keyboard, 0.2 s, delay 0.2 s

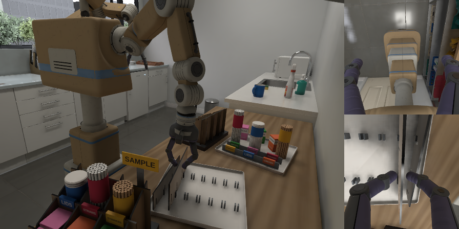R 35 376 602, -7 100 2, -95 -8 29, 14, tips 0 -16 146, 0 15 147. L -213 134 1305, 0 100 0, 85 0 -52, 126, tips 0 75 146, 0 -74 147. Base. Camera 1309, 1 32 95, 100 -3 0

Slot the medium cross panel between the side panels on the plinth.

R> x10 index 0 -2 0
